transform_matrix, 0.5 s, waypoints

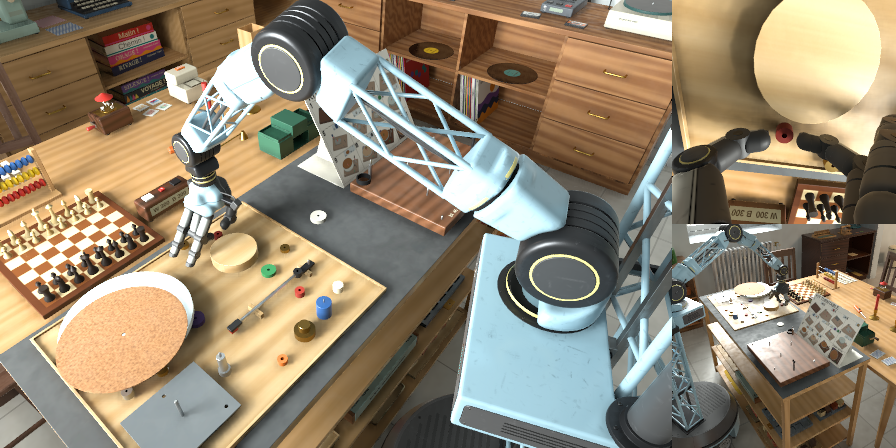R 830 -175 847, 0 0 -100, 26 97 0, 31, tips 0 -29 158, 30 123 159, 0 26 160, -30 123 159. Base. Camera 223 590 1709, 25 -70 -67, -95 -32 -1
matrix: -0.966 0.259 0.003 0.830 0.259 0.966 0.001 -0.175 -0.003 0.001 -1.000 0.847; gripper: 0.031; thumb: 0.000 -0.029 0.158; index: 0.030 0.123 0.159; middle: 0.000 0.026 0.160; ring: -0.030 0.123 0.159
base: 0.000 0.000 0.000

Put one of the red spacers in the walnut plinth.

matrix: -0.964 0.265 -0.002 0.830 0.265 0.964 -0.003 -0.175 0.001 -0.004 -1.000 0.847; gripper: 0.022; thumb: 0.000 -0.024 0.158; index: 0.030 0.126 0.157; middle: 0.000 0.021 0.160; ring: -0.030 0.125 0.157
